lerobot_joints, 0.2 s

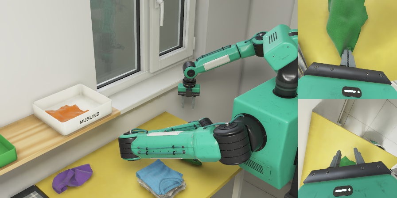R joints 101 31 -120 86 103 -67 -82, 658 -196 919, 0 0 -100, -75 -66 0, 42. L joints 68 20 -102 119 47 -83 86, 421 -8 812, 26 -8 -96, -31 -95 -1, 2. Torso joints 650. Base. Camera -458 1077 1907, 65 -58 -49, -67 -75 0
{"right_j1.pos": 101.5, "right_j2.pos": 31.2, "right_j3.pos": -120.2, "right_j4.pos": 85.7, "right_j5.pos": 102.6, "right_j6.pos": -66.9, "right_j7.pos": -82.3, "right_grip.pos": 38, "left_j1.pos": 68.4, "left_j2.pos": 20.3, "left_j3.pos": -102.1, "left_j4.pos": 118.7, "left_j5.pos": 46.6, "left_j6.pos": -82.6, "left_j7.pos": 86.2, "left_grip.pos": 2, "t1.pos": 650.0, "forward.pos": 0.0, "left.pos": 0.0, "turn_left.pos": 0.0}

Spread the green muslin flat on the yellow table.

{"right_j1.pos": 100.0, "right_j2.pos": 29.3, "right_j3.pos": -119.4, "right_j4.pos": 87.3, "right_j5.pos": 100.8, "right_j6.pos": -66.0, "right_j7.pos": -85.2, "right_grip.pos": 38, "left_j1.pos": 68.4, "left_j2.pos": 20.3, "left_j3.pos": -102.1, "left_j4.pos": 118.8, "left_j5.pos": 46.7, "left_j6.pos": -82.6, "left_j7.pos": 86.1, "left_grip.pos": 0, "t1.pos": 649.9, "forward.pos": -0.1, "left.pos": 0.1, "turn_left.pos": 0.0}
